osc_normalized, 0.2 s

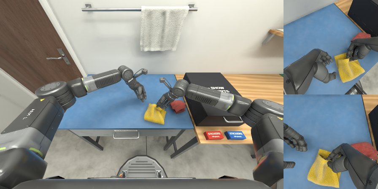R 451 -112 227, -31 56 -77, 78 -31 -54, 0, tips 15 43 122, 21 55 126, 4 54 124, -12 49 122, -28 51 109. L 477 -14 269, -56 -32 -76, -83 25 51, 36, tips 15 -21 124, 21 -73 125, 4 -73 125, -12 -73 122, -27 -75 109. Base. Head 0 48. Camera 78 -1 773, 66 0 -75, 0 -100 0

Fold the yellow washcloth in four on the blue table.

[0.016, -0.018, -0.014, -0.027, 0.030, 0.028, 1.00, 0.000, 0.000, 0.000, 0.000, 0.000, 0.000, 0.000, 0.000, 0.000, 0.000, 0.000, 0.000, 0.000, 0.000, 0.000, 0.000, 0.000, 0.000, 0.000, 0.000, 0.000, 0.24, 0.000, 0.000, 0.000, 0.000, 0.000, 0.000, 0.000, 0.000, 0.000, 0.000, 0.000, 0.000, 0.000, 0.000, 0.000, 0.000, 0.000, 0.000, 0.000, 0.000]
